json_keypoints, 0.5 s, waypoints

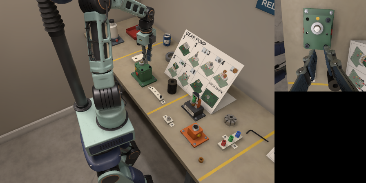R 344 315 1027, 0 0 -100, 90 44 0, 20. Base. Camera -48 -648 1805, 22 67 -71, 93 -37 -6
{"arm": {"points": [343.5, 314.5, 1147.5, 325.7, 306.2, 1027.4, 361.5, 323.7, 1027.5]}, "base": [0.0, 0.0, 0.000]}

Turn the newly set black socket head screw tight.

{"arm": {"points": [323.4, 312.1, 1147.4, 313.4, 295.3, 1027.4, 333.5, 329.8, 1027.5]}, "base": [-0.2, 0.1, 0.000]}
